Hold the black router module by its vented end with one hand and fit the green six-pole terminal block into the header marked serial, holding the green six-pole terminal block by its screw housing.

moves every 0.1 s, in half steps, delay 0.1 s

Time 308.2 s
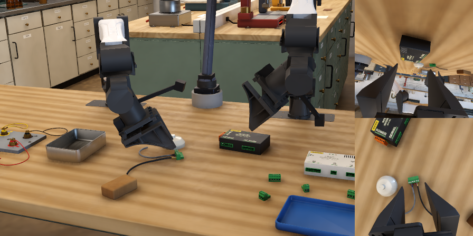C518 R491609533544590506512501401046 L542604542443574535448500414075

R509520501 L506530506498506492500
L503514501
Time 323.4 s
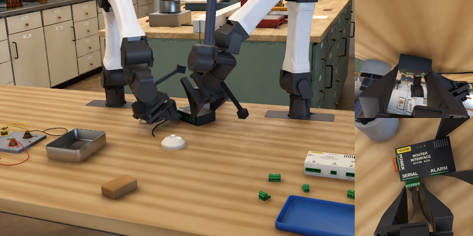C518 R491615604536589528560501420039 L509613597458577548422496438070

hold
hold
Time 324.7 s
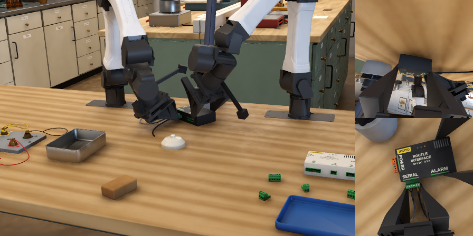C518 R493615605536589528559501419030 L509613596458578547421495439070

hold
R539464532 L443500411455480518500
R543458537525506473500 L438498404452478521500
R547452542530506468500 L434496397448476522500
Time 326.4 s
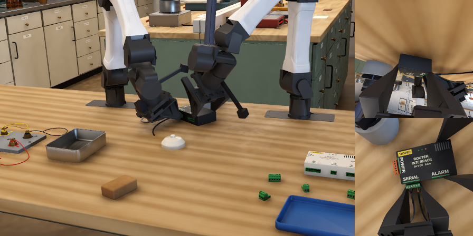C518 R493615606535589528560502420029 L510613597459578547421495438070

R495500489500498500500 L503510489496494495500
R489506487497500505500 L527516498500496485500
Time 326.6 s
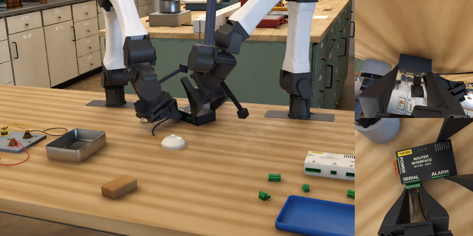C518 R493615605535589528560502420029 L509613597458577548422497438070

R485512486494498508500 L546520507501496477500
R486514488 L551522509502496472500
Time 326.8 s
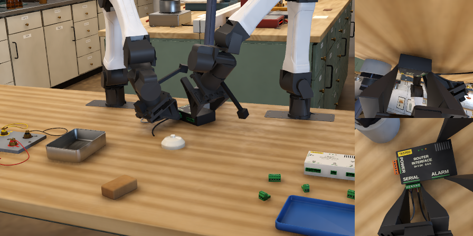C518 R492615604534590529561502421029 L510613598458577549422497438070

R486512490494498508500
hold
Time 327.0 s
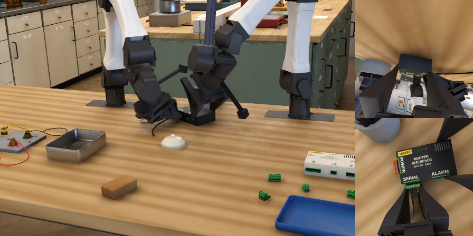C518 R492616604534589529561502421029 L510613598459577549422498438070

hold
R496506493497500503500 L524516495496494487500
R503500497502500499500 L502512485492494496500
R505500496 L499510484493494498500
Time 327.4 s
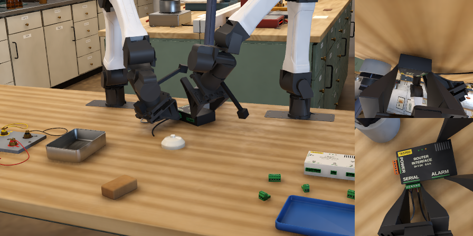C518 R492615604534589529561502421029 L510613598458577549422497437070

R503500497499500498518 L502510487492494496510
hold
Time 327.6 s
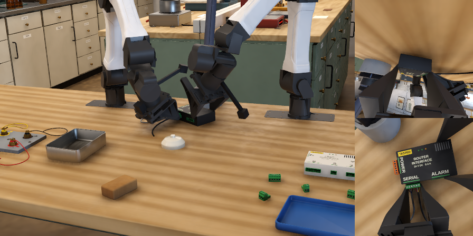C518 R492615604534589530562503421029 L509613598457576548422497437070

hold
hold
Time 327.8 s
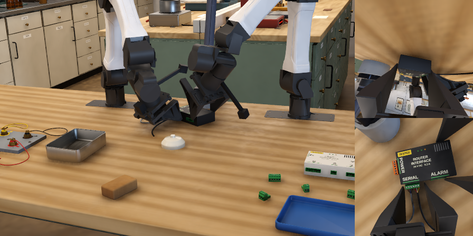C518 R492615604535589530562502421047 L509614597458578546423496436075

hold
hold
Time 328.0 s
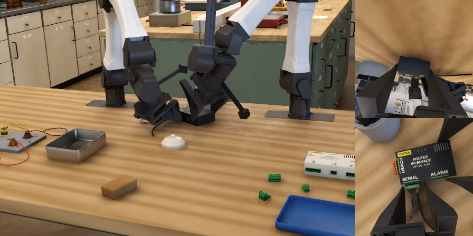C518 R492615604535589530562502421047 L510614596458578545424496436075

R501498497 L499502496
R501486496 L501494496
R498470494500500500500 L502482493
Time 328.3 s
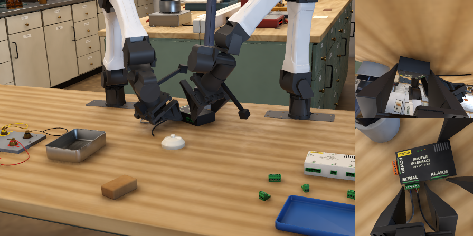C518 R492615604535589530561502421047 L509614596458578545424496436075

R491448492 L508468491
R484432490 L511454488
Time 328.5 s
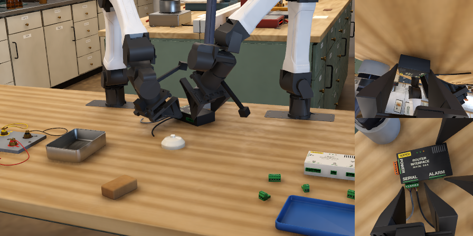C518 R492612603535589530561502421047 L510612596458579545424496435075

R482426491 L512444486
R485432492 L514438483
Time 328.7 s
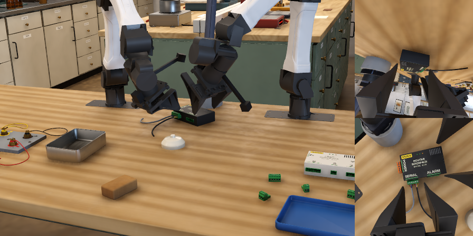C518 R491605602535589530561502421047 L511607595458579545424496435075

R490456495 L514442483
R495480497 L512450486
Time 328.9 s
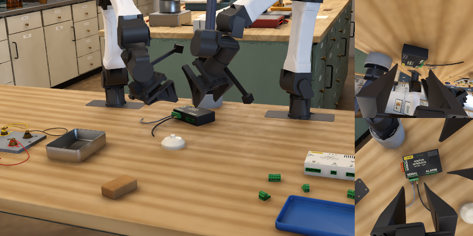C518 R489599601535589530561502421047 L512601593458579544424496435075

L508468493
hold
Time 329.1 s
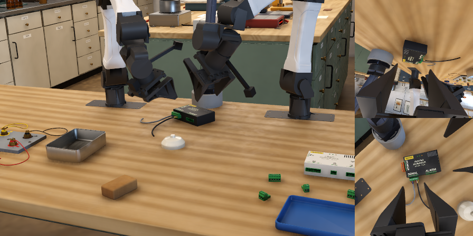C518 R489598601535589530561502421047 L513597592458579544424496435075

hold
hold
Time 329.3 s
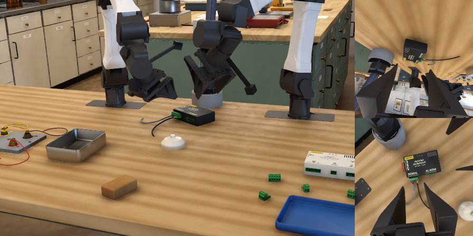C518 R489598601535589530561502421047 L513596592458579544424496435075

hold
hold
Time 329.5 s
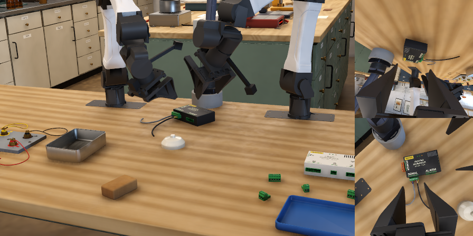C518 R489598601535589530561502421047 L513596592458579544424496435075

hold
hold
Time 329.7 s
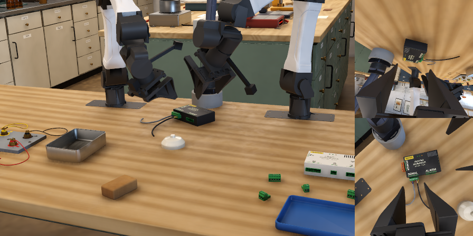C518 R489598601535589530561502421047 L513596592458579544424496435075

hold
hold
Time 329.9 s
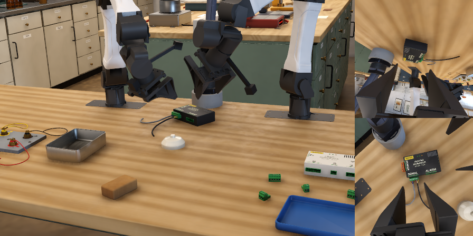C518 R489598601535589530561502421047 L513596592458579544424496435075

done
